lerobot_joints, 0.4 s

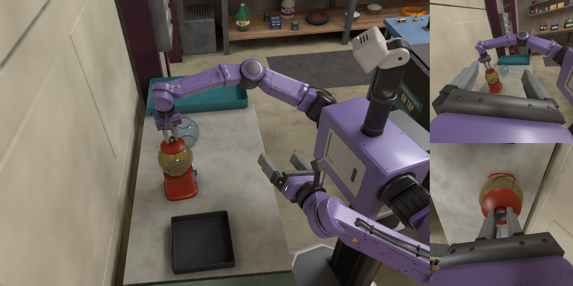R joints 121 38 48 52 88 108 -123, 625 -400 303, 0 0 -100, 100 6 0, 25. L joints 147 68 59 118 21 -48 101, 413 78 558, 7 -99 -7, -92 -4 -38, 94. Torso joints 840. Base. Camera 735 632 1222, -19 -70 -69, -95 32 -6
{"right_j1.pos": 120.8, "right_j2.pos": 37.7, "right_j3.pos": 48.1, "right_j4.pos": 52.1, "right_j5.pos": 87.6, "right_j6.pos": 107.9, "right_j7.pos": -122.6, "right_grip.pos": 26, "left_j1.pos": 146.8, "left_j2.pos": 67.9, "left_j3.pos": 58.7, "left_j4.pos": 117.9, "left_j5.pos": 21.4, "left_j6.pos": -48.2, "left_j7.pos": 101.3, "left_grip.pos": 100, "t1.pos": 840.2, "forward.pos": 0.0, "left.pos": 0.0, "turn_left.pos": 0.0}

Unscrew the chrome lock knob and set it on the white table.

{"right_j1.pos": 121.1, "right_j2.pos": 37.6, "right_j3.pos": 47.8, "right_j4.pos": 51.8, "right_j5.pos": 87.7, "right_j6.pos": 108.3, "right_j7.pos": -168.8, "right_grip.pos": 0, "left_j1.pos": 146.9, "left_j2.pos": 67.9, "left_j3.pos": 58.7, "left_j4.pos": 118.0, "left_j5.pos": 21.4, "left_j6.pos": -48.1, "left_j7.pos": 101.3, "left_grip.pos": 100, "t1.pos": 840.4, "forward.pos": 0.0, "left.pos": 0.0, "turn_left.pos": 0.0}
